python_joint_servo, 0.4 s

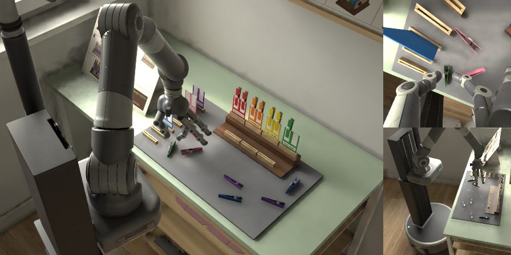R joints -55 37 -17 113 1 47 65, 413 292 62, -9 -11 -99, 67 -74 2, 23, tips 0 -24 176, 30 125 157, 0 22 178, -30 125 157. Torso joints 731. Base. Camera -231 -852 1361, 38 61 -69, 84 -54 0
arm.servo_j([-0.951, 0.639, -0.295, 1.971, 0.020, 0.824, 1.132])
arm.gripper.move(0.023)
arm.move_thumb(0.000, -0.024, 0.176)
arm.move_index(0.030, 0.125, 0.157)
arm.move_middle(0.000, 0.022, 0.178)
arm.move_ring(-0.030, 0.125, 0.157)
torso.move(0.731)
base.move(0.000, 0.000, 0.000)

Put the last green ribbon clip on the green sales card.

arm.servo_j([-0.938, 0.691, -0.273, 1.968, 0.046, 0.765, 1.121])
arm.move_thumb(0.000, -0.025, 0.176)
